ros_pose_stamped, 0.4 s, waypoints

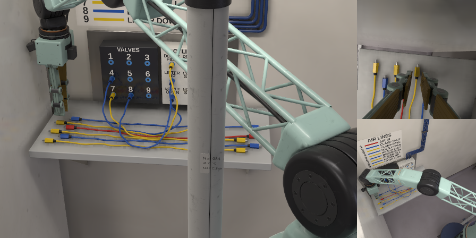R 826 719 66, 0 3 -100, 100 -5 0, 22. Camera -681 174 856, 87 10 -48, 11 -99 -1
pose: {position: {x: 0.8264, y: 0.7195, z: 0.0663}, orientation: {x: -0.723, y: -0.691, z: -0.009, w: 0.012}}
gripper: {position: 0.0224}

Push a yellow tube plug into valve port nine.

pose: {position: {x: 0.8288, y: 0.7152, z: 0.0223}, orientation: {x: -0.707, y: -0.707, z: -0.011, w: 0.013}}
